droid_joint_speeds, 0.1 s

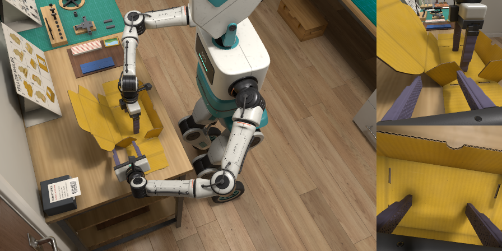R joints 85 14 -96 89 82 -82 70, 458 -12 15, 5 0 -100, -10 100 0, 114. L joints 59 52 -71 76 140 -62 96, 521 145 64, 5 -90 -42, -99 -10 9, 75. Torso joints 315. Base. Camera 552 903 1424, -20 -49 -85, -95 30 5

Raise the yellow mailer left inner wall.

[0.00, 0.00, 0.00, 0.00, 0.00, 0.00, 0.00, 0.11, -0.01, 0.39, 0.04, 0.63, -0.40, 0.40, -0.26, 0.42, -0.001, 0.000, 0.000, 0.00]
